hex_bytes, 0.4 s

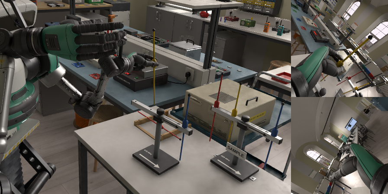R -72 140 654, 86 -15 48, 47 -10 -88, 96, tips 15 -12 123, 21 106 124, 4 106 125, -13 107 122, -28 104 102. L 61 377 1142, 95 21 22, 23 1 -97, 14, tips 15 -31 124, 25 -59 126, 6 -62 125, -10 -43 56, -22 -41 51. Base. Camera 822, 3 42 91, 100 -7 0

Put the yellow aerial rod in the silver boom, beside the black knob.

8008008008008008000008008008008008008008008008008008008008008008007557F08617F26CC7C2FFF800800800800800800800800800800800800800800800800800800
